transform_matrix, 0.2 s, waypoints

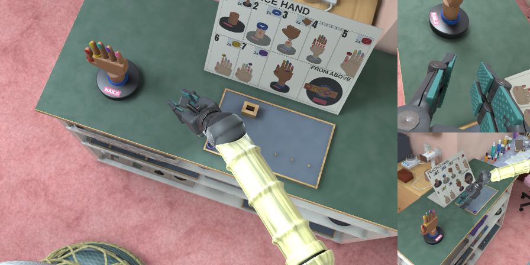R 717 -37 154, 23 65 -72, 95 -31 2, 34. Camera 387 -281 1343, 23 14 -96, 51 -86 0
matrix: 0.215 0.950 0.227 0.717 0.691 -0.312 0.652 -0.037 0.691 0.017 -0.723 0.154; gripper: 0.034

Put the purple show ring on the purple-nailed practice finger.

matrix: 0.295 0.908 0.297 0.711 0.669 -0.418 0.614 -0.080 0.682 0.018 -0.731 0.122
